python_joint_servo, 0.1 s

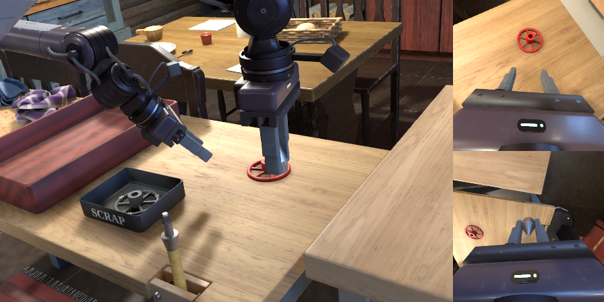R joints -40 139 34 98 -67 33 -160, 505 -307 998, 0 0 -100, -90 -43 0, 26. L joints 87 27 -98 96 -50 -30 -54, 595 -7 891, 57 -25 -78, -40 -92 0, 52. Torso joints 684. Base. Camera 61 -752 1332, 56 70 -44, 73 -67 -13
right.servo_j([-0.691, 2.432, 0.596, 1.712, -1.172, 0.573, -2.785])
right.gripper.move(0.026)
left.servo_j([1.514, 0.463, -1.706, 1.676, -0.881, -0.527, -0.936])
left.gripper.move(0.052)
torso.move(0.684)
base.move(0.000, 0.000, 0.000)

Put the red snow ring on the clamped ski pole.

right.servo_j([-0.691, 2.432, 0.596, 1.712, -1.172, 0.574, -2.786])
right.gripper.move(0.000)
left.servo_j([1.506, 0.345, -1.705, 1.461, -0.834, -0.462, -1.027])
